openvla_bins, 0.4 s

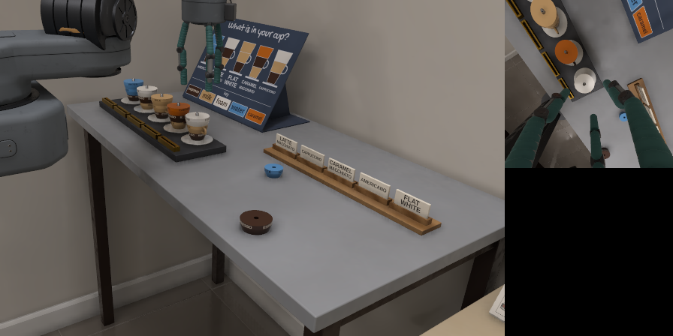R -116 -205 1153, -5 92 40, 64 -28 72, 79. Base. Camera 444, 5 -92 -39

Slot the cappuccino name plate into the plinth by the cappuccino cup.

160 139 120 131 78 106 192 128 128 128
